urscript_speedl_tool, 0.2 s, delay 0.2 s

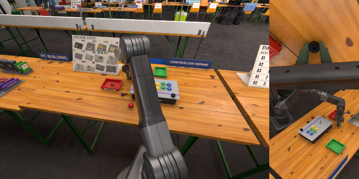R -40 554 763, 0 100 0, 69 0 72, 23. Base. Camera 569, 0 67 74, 100 0 0

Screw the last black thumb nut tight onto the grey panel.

speedl(in_tool([0.001, 0.000, -0.030, 0.00, 0.00, 0.00]), a=5)
rq_move(220)
set_base([0.000, 0.000, 0.00])
